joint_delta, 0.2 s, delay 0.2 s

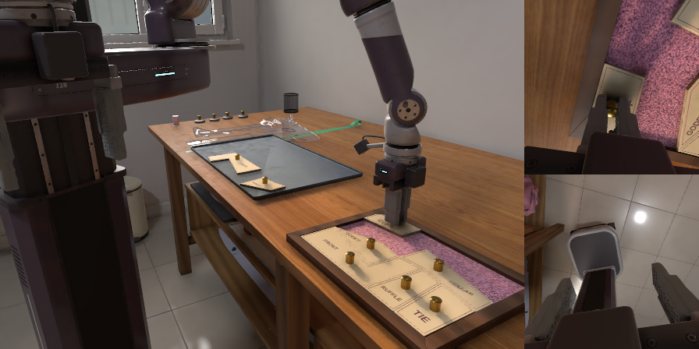R joints -3 6 26 131 0 17 4, 304 -173 276, 0 0 -100, 0 -100 0, 94. L joints 26 60 39 57 -1 22 -44, 445 382 33, 1 1 -100, -32 -95 -1, 14. Torso joints 852. Base. Camera 671 -324 380, -59 73 -34, 78 62 -3

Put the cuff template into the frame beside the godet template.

L500502500499500500500522 B500500500
